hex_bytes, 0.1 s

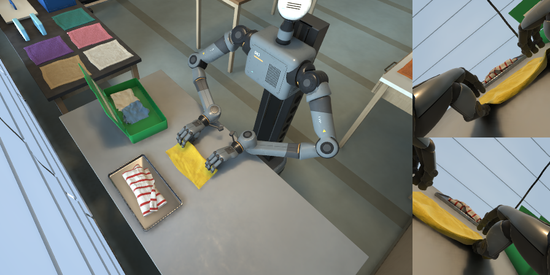R -76 1073 770, -49 76 -43, -57 -65 -50, 28, tips 17 24 123, 26 70 124, 6 69 124, -14 68 121. L 54 1070 642, -53 77 -36, 62 64 45, 28, tips 17 -25 123, 26 -69 124, 6 -69 124, -14 -67 121. Base. Camera 1106, 2 80 60, 100 -3 0

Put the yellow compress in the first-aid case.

800800800800800800BAE800800800800800800800800800800800800800800800800800800BA1800800800800800800800800800800800800800800800
